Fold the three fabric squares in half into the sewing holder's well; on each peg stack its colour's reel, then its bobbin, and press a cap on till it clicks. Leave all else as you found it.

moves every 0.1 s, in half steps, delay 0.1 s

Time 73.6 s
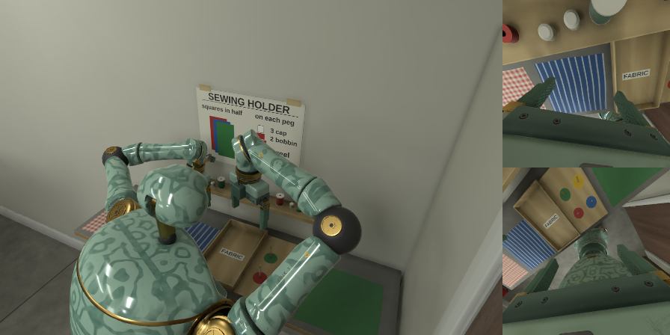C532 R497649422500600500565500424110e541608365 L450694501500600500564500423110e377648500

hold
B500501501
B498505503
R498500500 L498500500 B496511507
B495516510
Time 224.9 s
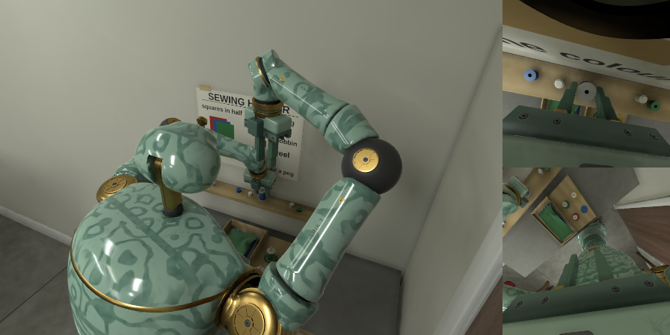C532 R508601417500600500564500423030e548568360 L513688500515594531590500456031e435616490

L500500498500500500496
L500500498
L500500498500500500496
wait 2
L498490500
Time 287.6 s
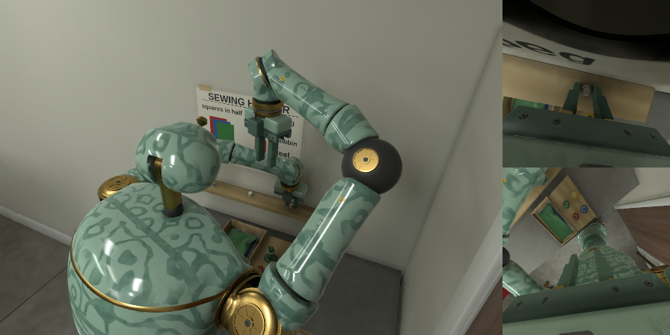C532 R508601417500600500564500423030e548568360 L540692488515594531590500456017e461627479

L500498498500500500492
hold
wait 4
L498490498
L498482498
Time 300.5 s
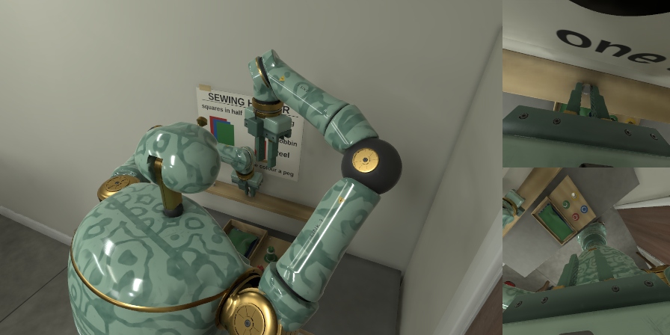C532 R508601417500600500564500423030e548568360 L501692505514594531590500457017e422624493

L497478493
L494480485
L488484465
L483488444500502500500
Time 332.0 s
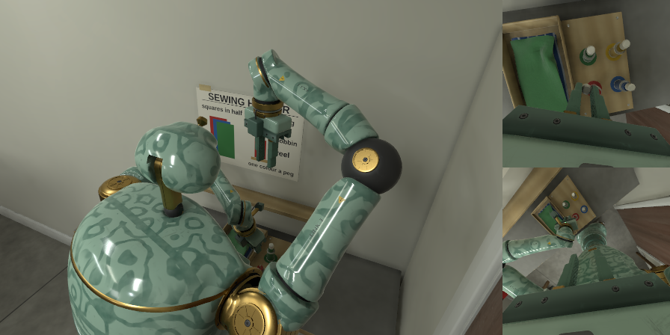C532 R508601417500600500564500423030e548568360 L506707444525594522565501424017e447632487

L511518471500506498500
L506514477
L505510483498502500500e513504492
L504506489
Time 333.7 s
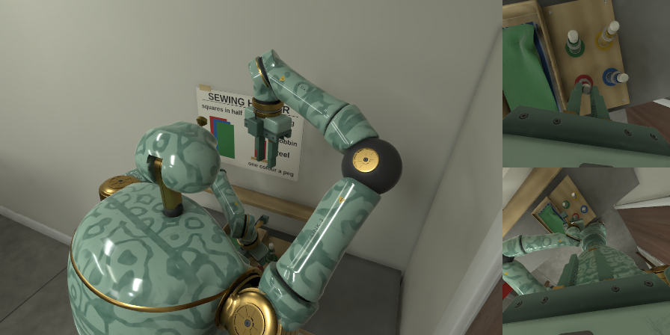C532 R508601417500600500564500423030e548568360 L509713437527594521562500421017e455637482

L500508500
L500506500
L500504500
L500504500
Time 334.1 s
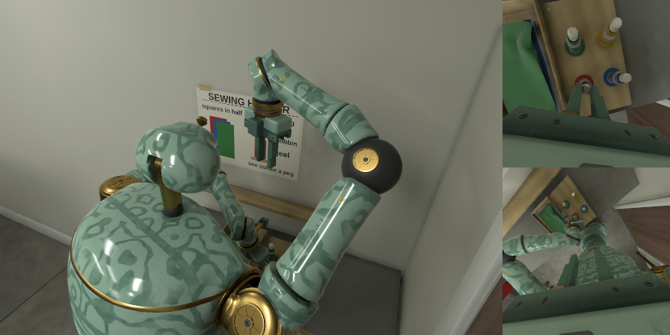C532 R508601417500600500564500423030e548568360 L508715437527594521562500421017e455639482

L500504500
L498504500
L498504498
hold
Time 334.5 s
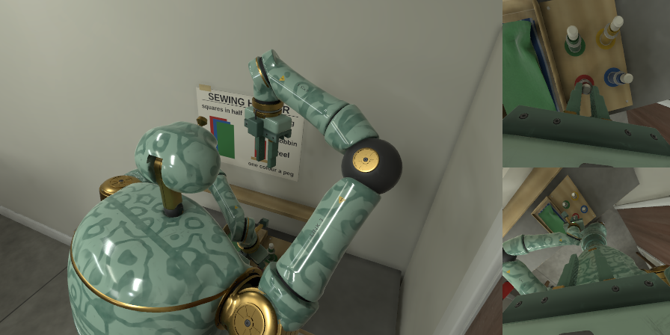C532 R508601417500600500564500423030e548568360 L508716437527594521562500421017e455640482

L500502500
hold
hold
hold
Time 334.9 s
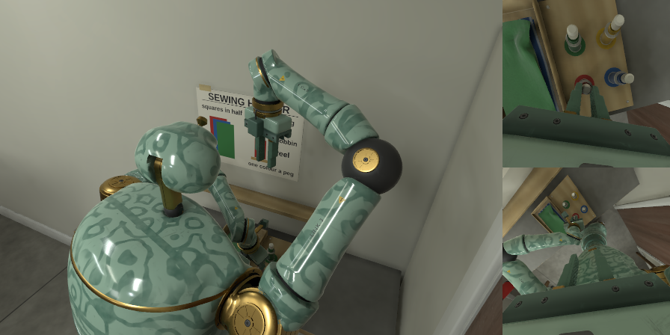C532 R508601417500600500564500423030e548568360 L508717437527594521562500421017e455640482

L498500498
L498504498
L500506500
L500506500
L500508500
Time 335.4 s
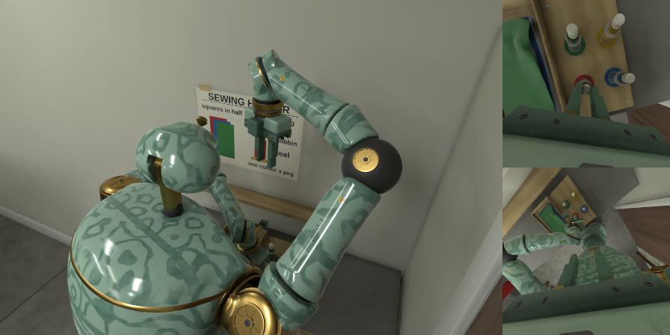C532 R508601417500600500564500423030e548568360 L508717437527594521562500421017e455641482

L498510500
L498512500
L498514500
L498516500
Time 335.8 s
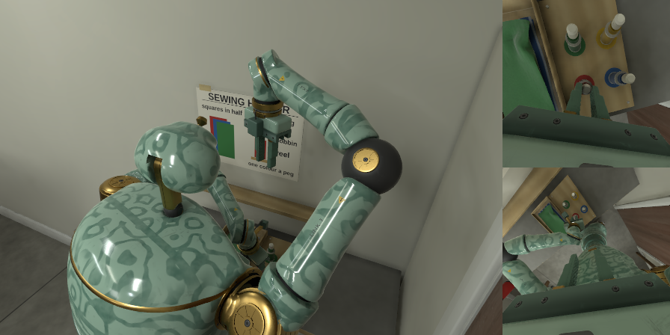C532 R507601416500600500564500423030e548568360 L509718437527594522562500421017e455641482

L498518500
hold
L498518500
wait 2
L498514500
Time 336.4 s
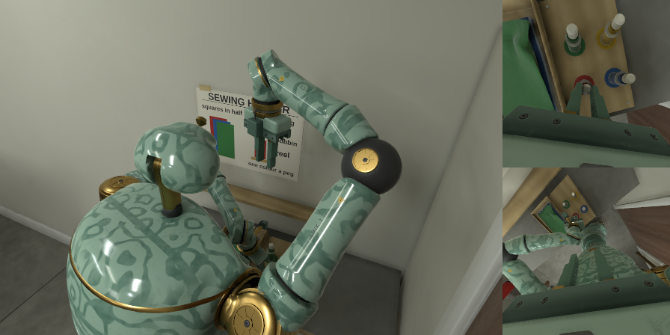C532 R507601416500600500564500423030e548568360 L509718437528594522562500421017e455641482

L498512500
L498508500
L498506500
L498504498
L498500498
L498498498
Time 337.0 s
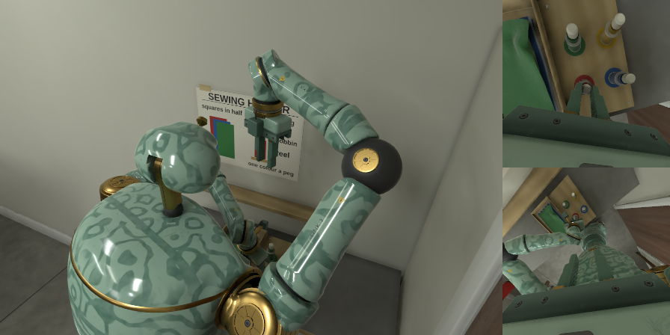C532 R508601417500600500564500423030e548568360 L509718437527594521562500421017e455641482

L498496498
L498494498
hold
hold
L498494498500500500523
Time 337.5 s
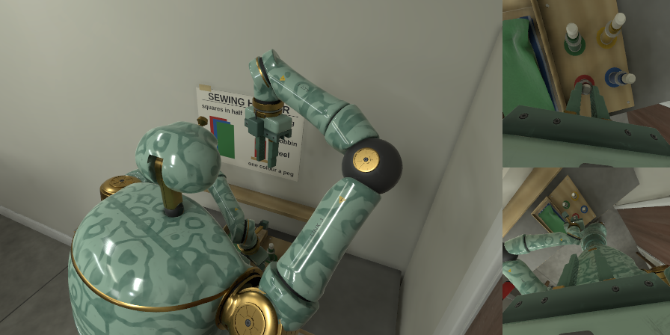C532 R508601417500600500564500423030e548568360 L509718437527594521562500421017e455641482

hold
hold
hold
hold
hold
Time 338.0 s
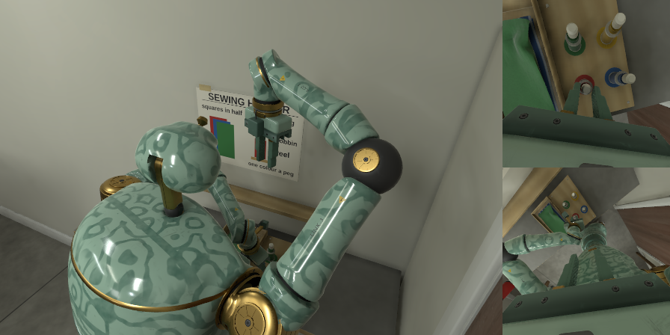C532 R508601417500600500564500423030e548568360 L508718437527594521562500422038e455641482

hold
hold
L500492500
L500484500
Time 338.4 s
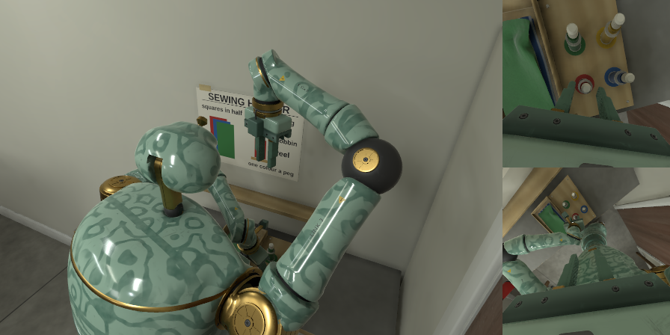C532 R508601417500600500564500423030e548568360 L508717437527594521562500421040e455641482

L500474500
L500468500
L498456498
L496446499500498500509
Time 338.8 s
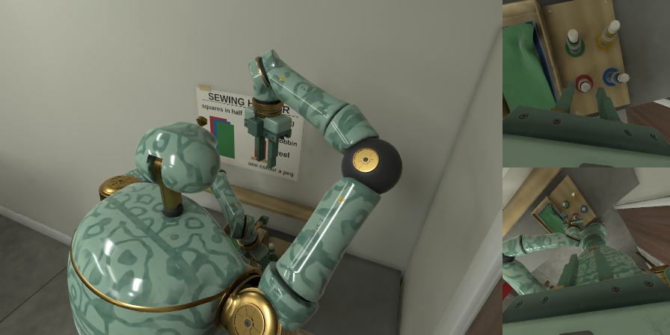C532 R508601417500600500564500423030e548568360 L508712437527594521562500421040e455637482

L486434512498494502500
L469428527495488505510
L454430545492480509500
L441436559490476512507
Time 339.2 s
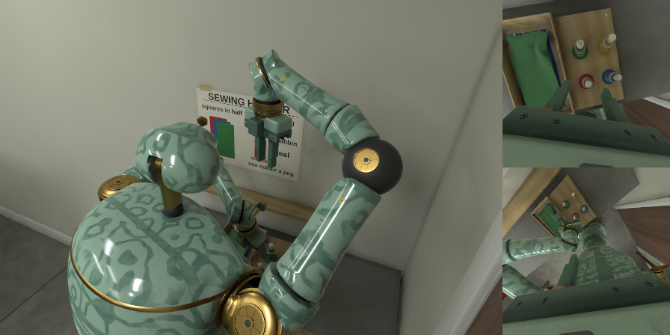C532 R508601416500600500564500423030e548568360 L506701438525594521564500423058e451626485

L441442563488478512500
L443448561488478510508
L445452564488480510500
L447456564490482511503
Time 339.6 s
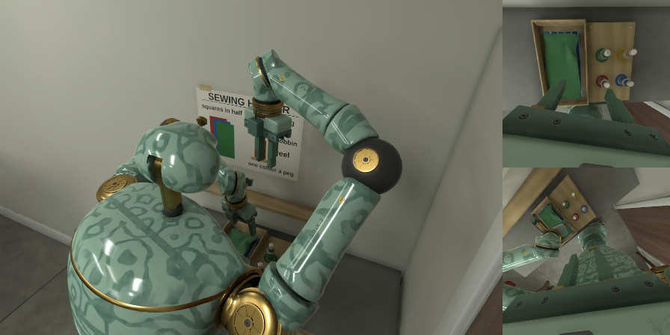C532 R508601417500600500564500423030e548568360 L493686452514598516577499436073e432616491

L454466555490484509500
L464476545491486507503
L474484534493490507500
L482490525497494506500
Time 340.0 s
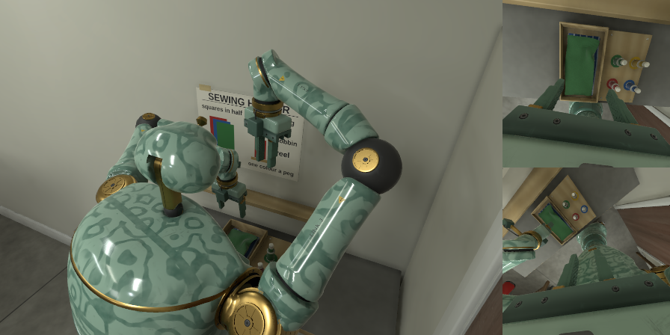C532 R508601417500600500564500423030e548568360 L484679464508599510584499445079e415613491

L486492520497496504500
L489494514498496502500
hold
L498500502
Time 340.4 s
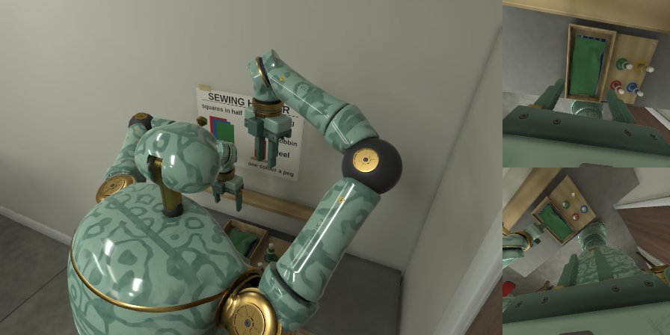C532 R508601417500600500564500423030e548568360 L481677469505600507586500449079e411612491

hold
hold
hold
hold
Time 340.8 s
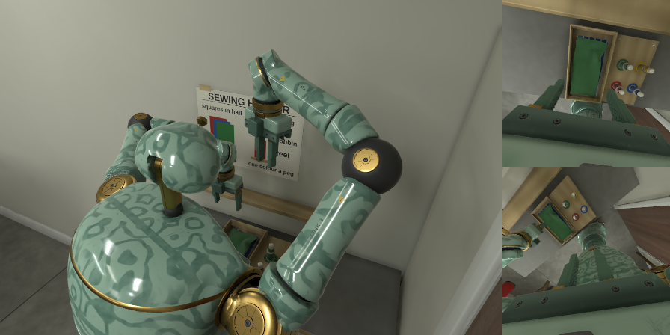C532 R508601417500600500564500423030e548568360 L480677469505600507586500449079e410612491

hold
hold
hold
hold
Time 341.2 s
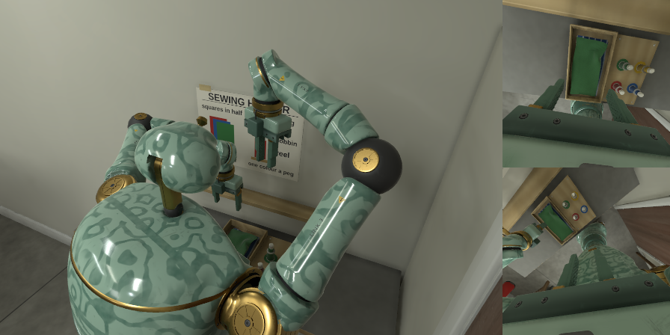C532 R508601417500600500564500423030e548568360 L480677469505600507586500449079e410612491

done
